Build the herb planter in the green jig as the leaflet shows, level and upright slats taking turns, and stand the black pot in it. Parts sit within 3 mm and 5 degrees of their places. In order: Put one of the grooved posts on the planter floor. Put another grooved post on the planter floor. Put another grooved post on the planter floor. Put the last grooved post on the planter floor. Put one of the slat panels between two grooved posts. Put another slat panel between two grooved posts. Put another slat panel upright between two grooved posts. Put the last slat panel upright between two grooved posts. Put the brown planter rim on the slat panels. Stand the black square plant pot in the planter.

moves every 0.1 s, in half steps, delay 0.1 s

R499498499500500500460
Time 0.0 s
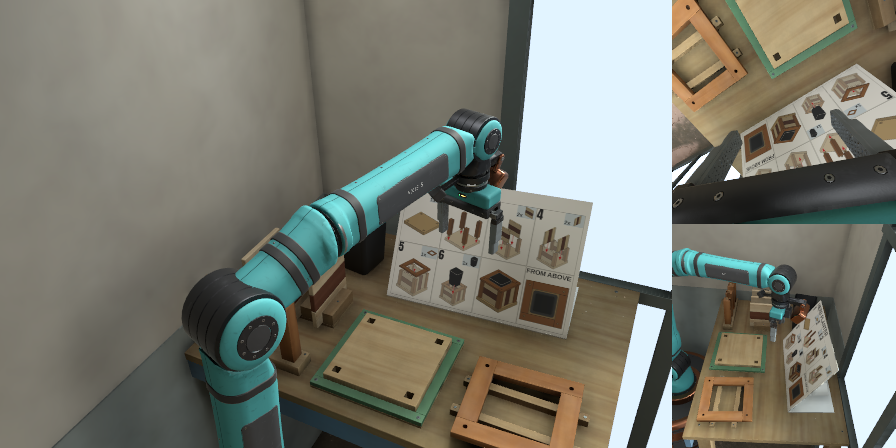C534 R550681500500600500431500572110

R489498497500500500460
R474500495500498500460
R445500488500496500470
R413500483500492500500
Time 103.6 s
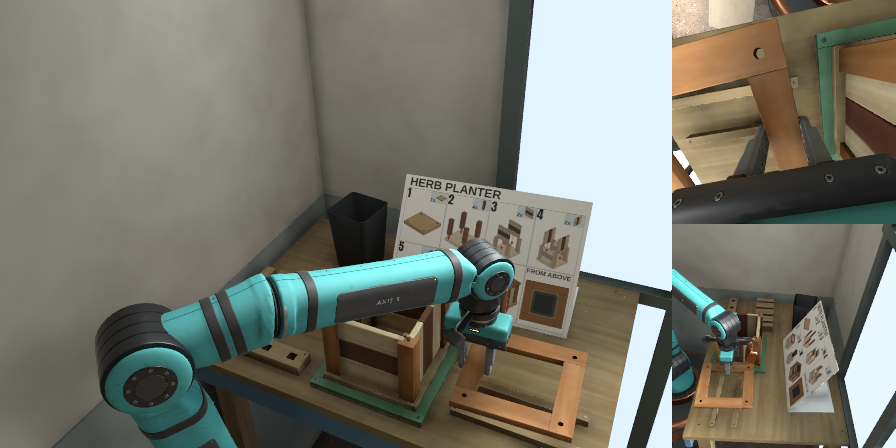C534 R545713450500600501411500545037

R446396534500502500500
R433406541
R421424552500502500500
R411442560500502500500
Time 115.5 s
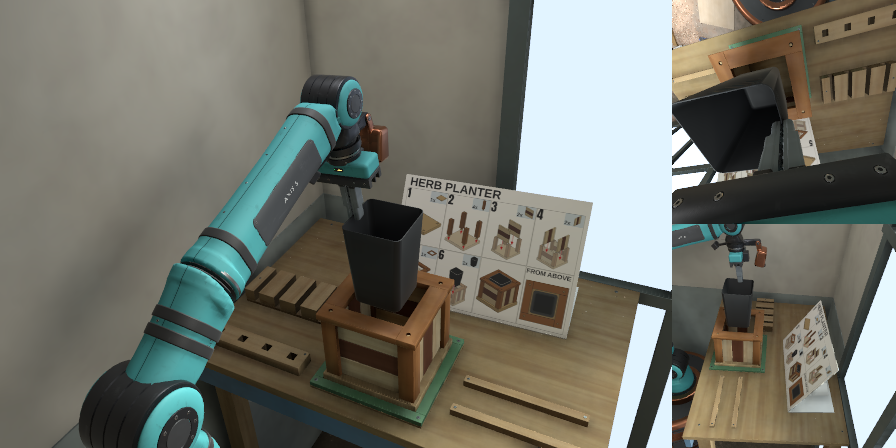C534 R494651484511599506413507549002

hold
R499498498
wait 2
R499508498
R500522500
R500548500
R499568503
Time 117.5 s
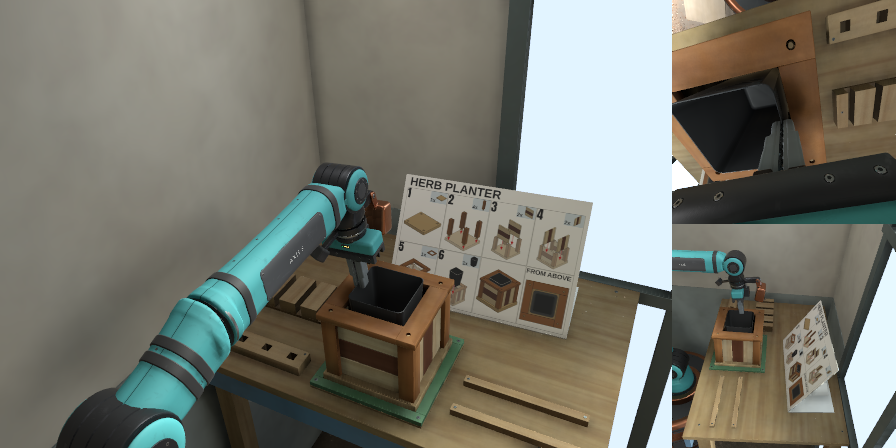C534 R495692485511599507413507549002

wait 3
R499502498
R498506497
R496508497
R497506499
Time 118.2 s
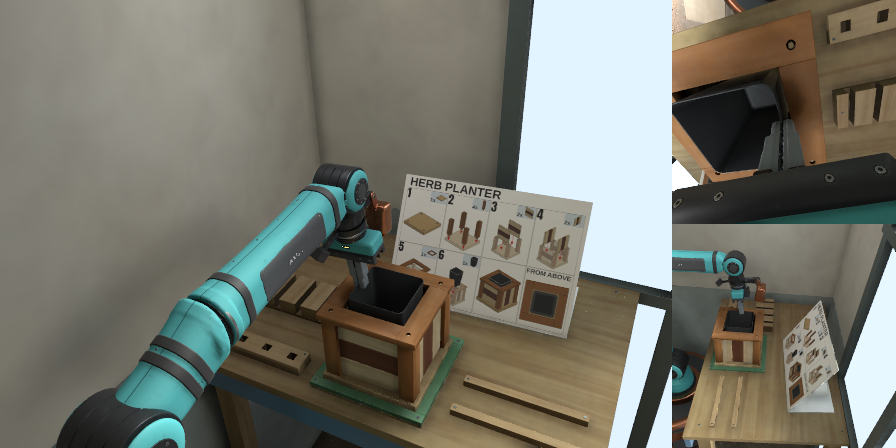C534 R495693485511599506413507549002

R497504499
R499502498500500500512
hold
R499500498
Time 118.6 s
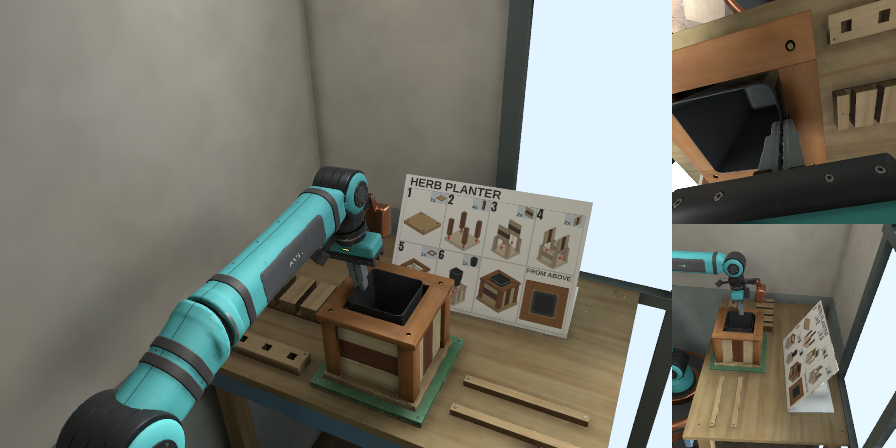C534 R495694485511599506413507549014

hold
R499498498
R499486498
R499474498
R499456498
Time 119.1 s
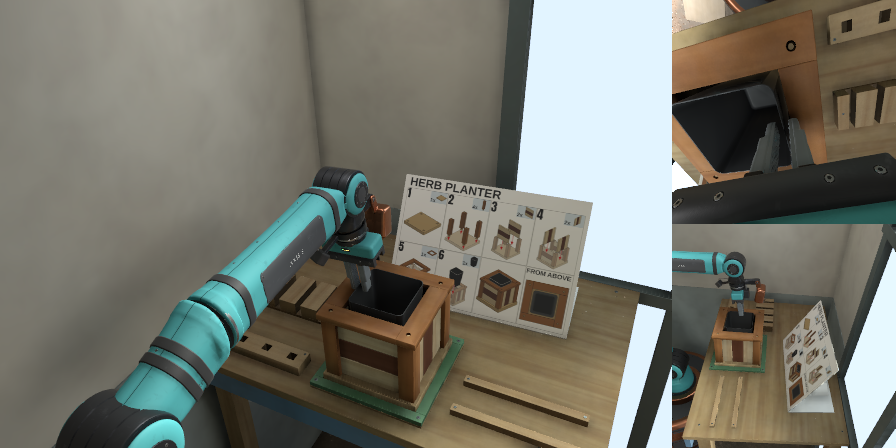C534 R495693484511599506413507549014

R499440498
R497424495
R492412491500500500540
R484410475500500500540
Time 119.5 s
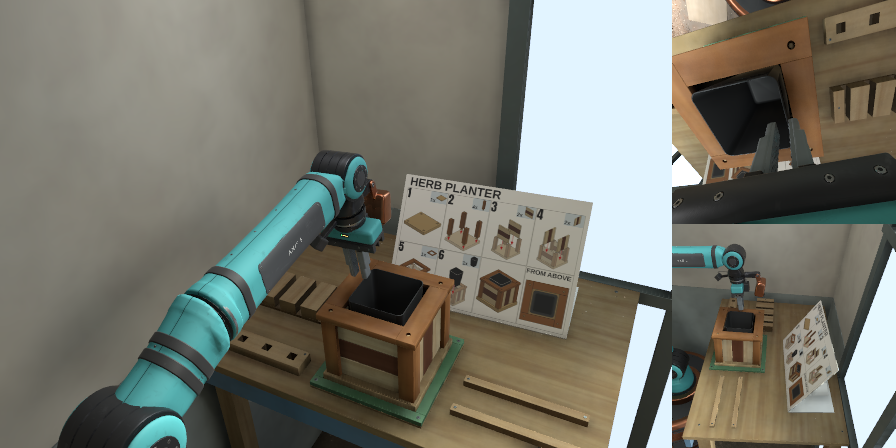C534 R495682484511599507413507549015

R473412456500500500540
R463424438500500500534
R459438431
R467458441
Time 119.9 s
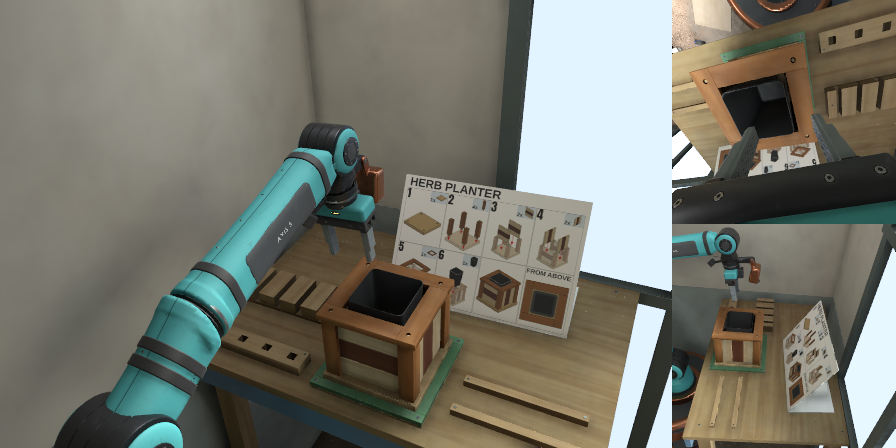C534 R490667476512599507413507549080

R477474455
R489486476
hold
hold
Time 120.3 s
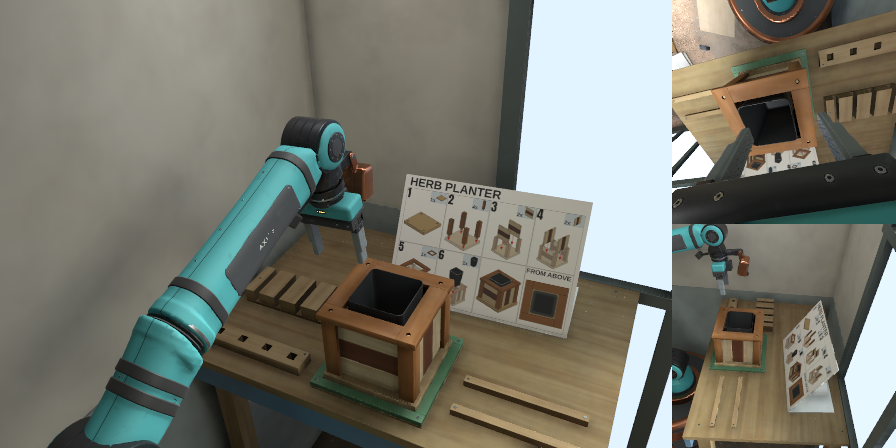C534 R486663469511599507413507549080

hold
hold
hold
hold
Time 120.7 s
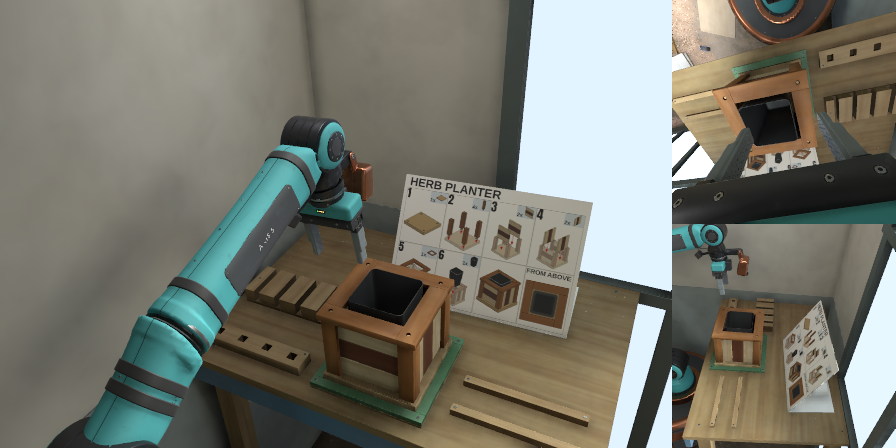C534 R486663469511599507413507549080

hold
R498500501
hold
hold
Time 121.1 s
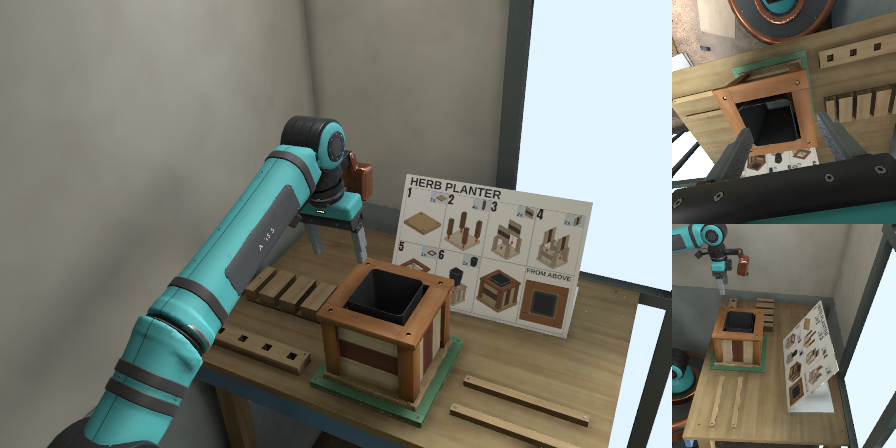C534 R486663469511599507413507549080

hold
hold
hold
hold
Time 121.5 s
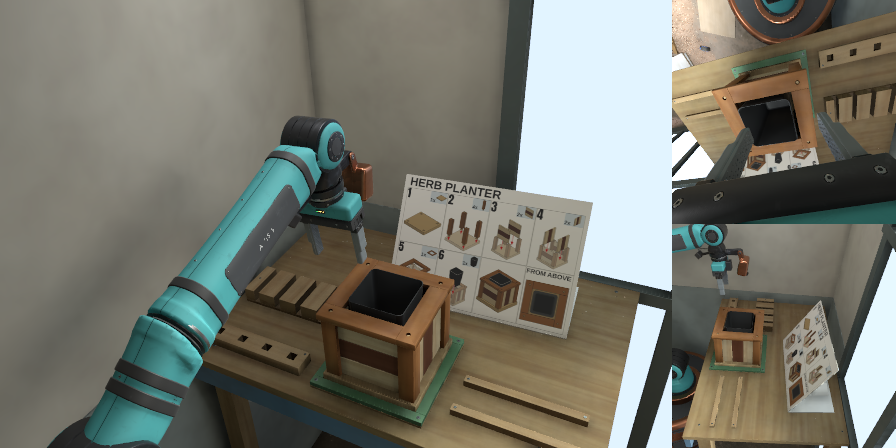C534 R486663469511599507413507549080

done
